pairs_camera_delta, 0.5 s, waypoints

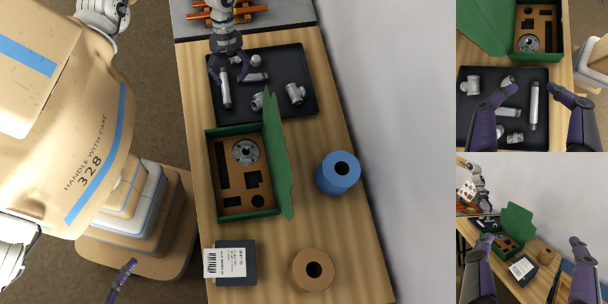R -154 276 784, 76 -58 29, 64 58 -51, 126, tips 0 -74 146, 0 74 147. L 6 -215 1156, 11 77 63, -98 21 -8, 49, tips 0 33 146, 0 -33 147. Base. Camera 1181, 1 -34 -94

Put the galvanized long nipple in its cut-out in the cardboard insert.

R: position x=+1 y=+0 z=+0 rotation rx=+0.0 ry=+0.0 rz=+0.0 | L: position x=-14 y=-21 z=+95 rotation rx=+3.1 ry=+0.7 rz=+4.6 grip=-1 index index_x=+0 index_y=+0 index_z=+0 | base forward=+0 left=+0 turn_left=+0.0
